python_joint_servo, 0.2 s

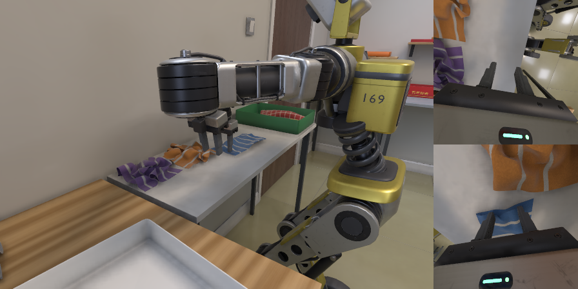R joints 72 12 -89 83 -110 91 -18, 437 -17 19, 0 -10 -99, 100 0 0, 49. L joints 95 78 -101 135 -86 73 -35, 303 230 123, 0 -24 -97, -100 1 0, 40. Torso joints 335. Base. Camera -150 805 413, 57 -75 -35, -79 -61 1
right.servo_j([1.248, 0.205, -1.548, 1.457, -1.915, 1.589, -0.306])
right.gripper.move(0.049)
left.servo_j([1.664, 1.369, -1.768, 2.359, -1.494, 1.279, -0.612])
left.gripper.move(0.040)
torso.move(0.335)
base.move(0.000, 0.000, 0.000)

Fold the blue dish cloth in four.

right.servo_j([1.244, 0.207, -1.551, 1.456, -1.919, 1.583, -0.308])
